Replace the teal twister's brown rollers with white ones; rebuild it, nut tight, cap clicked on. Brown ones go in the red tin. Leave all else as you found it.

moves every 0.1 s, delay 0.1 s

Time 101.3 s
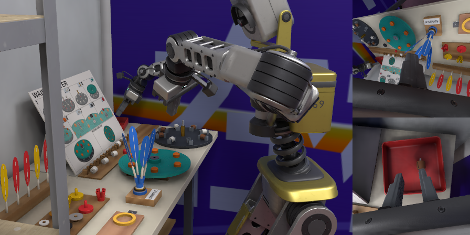C516 R441629702447585503488489599028e536562675 L496575518488582556429533437000e540536425

R528498444513470482500
R523500440513465481500
R515504439511461479503
R503508438509458478500
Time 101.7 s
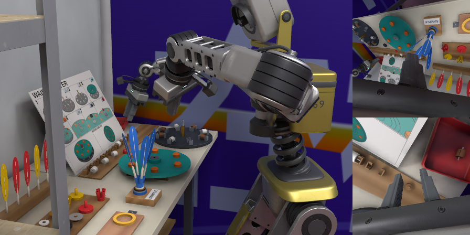C516 R452628677470595502441480578033e537561675 L496575517488582556429533437000e540536425

R494510443506459479500
R491509456502467483500
R491506471500478489500
R495503486500489495500
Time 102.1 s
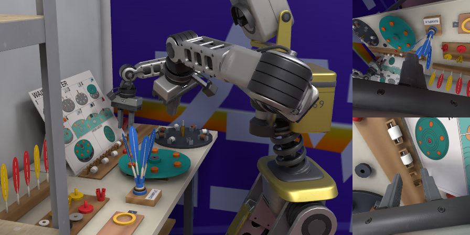C516 R450632657495600500408495538033e523565670 L496575517488582556429533437000e540536425

hold
hold
R500512500500499500497
R500523501
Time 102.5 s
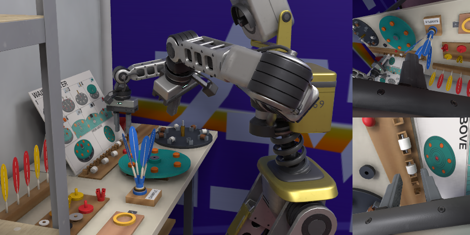C516 R449633654499600500404499529033e518566668 L496575517488582556429533437000e540536425

R500524501500499500500
R500519500
R500511500
hold
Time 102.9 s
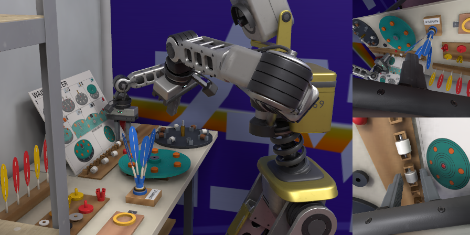C516 R449643654500600500404500528030e517569667 L496575517488582556429533437000e540536425

hold
R500499500500500500470
hold
hold
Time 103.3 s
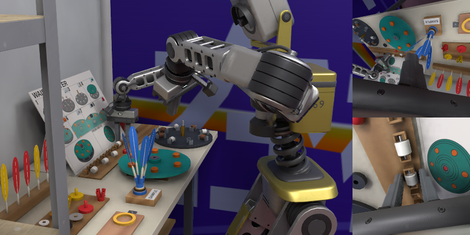C516 R449643654500600500404500528019e517569667 L496575517488582556429533437000e540536425

hold
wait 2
R500490500
R502479500
R512476499500497500500
